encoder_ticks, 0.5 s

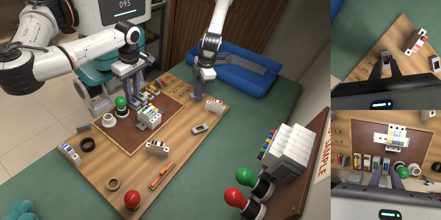R joints 89 37 -89 131 -91 91 89, 309 -111 87, 1 0 -100, 10 -100 0, 31. L joints 111 28 -127 101 -75 62 120, 457 144 37, 0 0 -100, 84 -55 0, 25. Torso joints 322. Base. Camera 765 -440 613, -43 52 -74, 71 70 8
3061,2470,1033,3542,1015,3078,3057,31,3306,2366,608,3194,1190,2749,3414,25,322,0,0,2048

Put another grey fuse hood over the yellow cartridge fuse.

3155,2538,1117,3534,1169,3146,3060,60,3361,2333,667,3311,1204,2784,3355,0,322,0,0,2048
